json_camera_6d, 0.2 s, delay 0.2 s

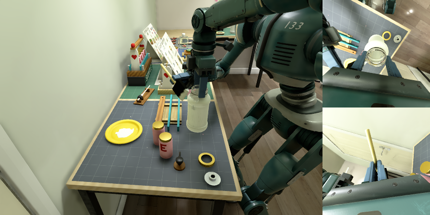R 50 -105 696, -78 21 -58, -36 61 71, 9. L 126 -60 613, 2 84 54, 8 54 -84, 54. Base. Camera 1316, -5 -84 -54
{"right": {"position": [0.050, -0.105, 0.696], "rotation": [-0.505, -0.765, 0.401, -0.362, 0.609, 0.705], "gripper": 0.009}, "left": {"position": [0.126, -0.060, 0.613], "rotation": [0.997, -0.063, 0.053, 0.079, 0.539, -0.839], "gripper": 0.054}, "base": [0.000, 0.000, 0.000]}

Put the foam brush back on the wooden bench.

{"right": {"position": [0.050, -0.105, 0.697], "rotation": [-0.504, -0.764, 0.402, -0.361, 0.610, 0.705], "gripper": 0.000}, "left": {"position": [0.126, -0.060, 0.612], "rotation": [0.640, -0.424, 0.640, 0.767, 0.314, -0.560], "gripper": 0.044}, "base": [0.000, 0.000, 0.000]}
